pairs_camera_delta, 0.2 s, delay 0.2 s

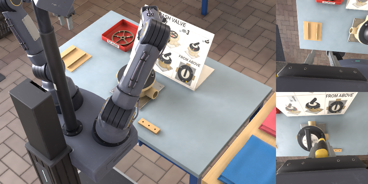R 61 -175 1926, 5 68 73, 80 40 -44, 29. L -345 -325 2019, 5 68 73, 76 45 -47, 46. Base. Camera 1540, -5 -68 -73

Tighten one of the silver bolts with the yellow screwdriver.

R: position x=+0 y=+0 z=+4 rotation rx=+3.1 ry=+38.6 rz=+40.9 grip=-29 | L: position x=+0 y=+0 z=+0 | base forward=+0 left=+0 turn_left=+0.0
